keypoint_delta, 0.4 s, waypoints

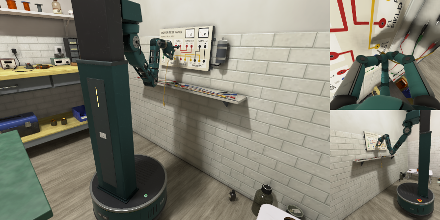R 54 113 1468, 31 67 67, -67 66 -35, 0, tips 0 -3 147, 9 5 152, -10 6 152. Base. Camera 1133, 0 37 93, 100 -1 0

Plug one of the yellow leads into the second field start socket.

R444481514523473509520483509t500505496i479488485m521488485 B500500500
